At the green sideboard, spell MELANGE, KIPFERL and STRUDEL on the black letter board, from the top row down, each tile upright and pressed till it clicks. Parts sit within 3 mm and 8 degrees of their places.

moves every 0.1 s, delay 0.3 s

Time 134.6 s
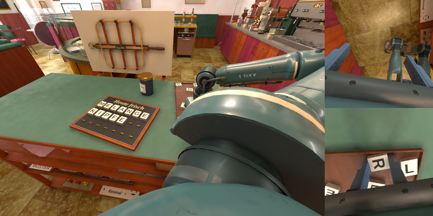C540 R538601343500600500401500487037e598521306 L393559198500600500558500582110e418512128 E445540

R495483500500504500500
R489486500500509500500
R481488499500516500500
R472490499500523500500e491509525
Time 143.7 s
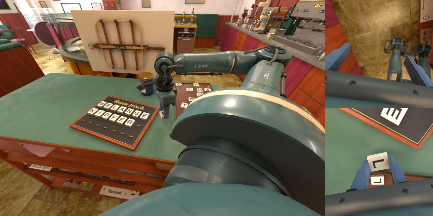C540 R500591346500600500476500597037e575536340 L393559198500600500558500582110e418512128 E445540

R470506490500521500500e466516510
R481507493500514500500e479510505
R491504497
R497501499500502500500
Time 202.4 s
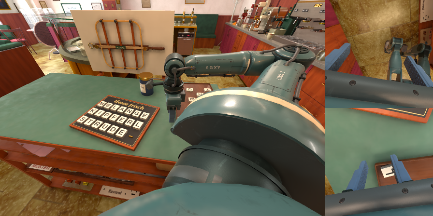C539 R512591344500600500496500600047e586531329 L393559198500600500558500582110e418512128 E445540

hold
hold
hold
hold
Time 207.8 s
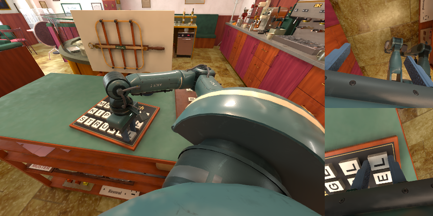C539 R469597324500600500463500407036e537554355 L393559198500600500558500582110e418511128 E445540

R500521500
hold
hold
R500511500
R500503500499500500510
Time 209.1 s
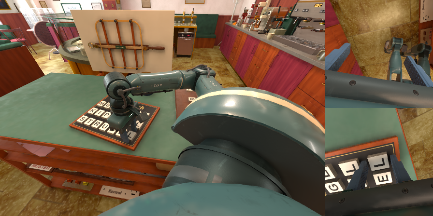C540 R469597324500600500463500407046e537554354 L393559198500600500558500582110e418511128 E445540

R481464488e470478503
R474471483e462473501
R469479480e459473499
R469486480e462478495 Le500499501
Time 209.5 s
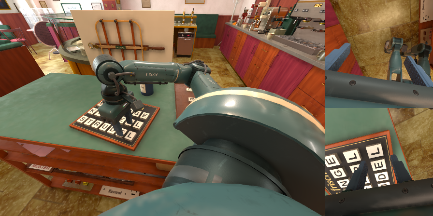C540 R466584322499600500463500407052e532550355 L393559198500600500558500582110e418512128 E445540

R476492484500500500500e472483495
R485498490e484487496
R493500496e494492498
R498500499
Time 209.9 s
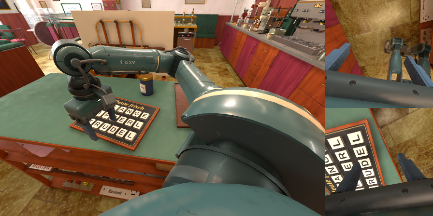C540 R453575314500600500463500407075e515539355 L393559198500600499558500582110e418511128 E445540

hold
hold
hold
hold
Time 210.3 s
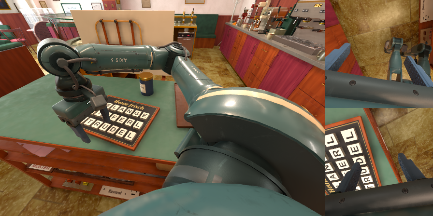C540 R450575312500600500463500407075e511536353 L393559198500600500558500582110e418511128 E445540

hold
hold
hold
hold
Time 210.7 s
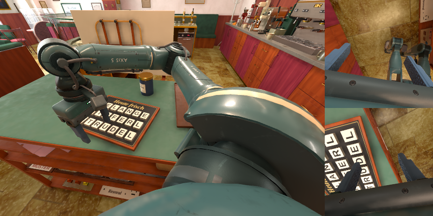C540 R450575312500600500463500407075e511536354 L393559198500600500558500582110e418511128 E445540

hold
hold
hold
hold
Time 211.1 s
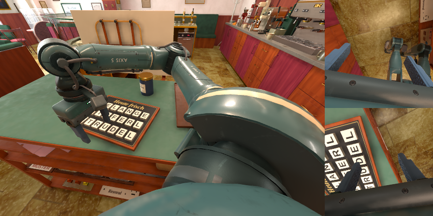C540 R450575312500600500463500407075e511536354 L393559198500600500558500582110e418511128 E445540

done
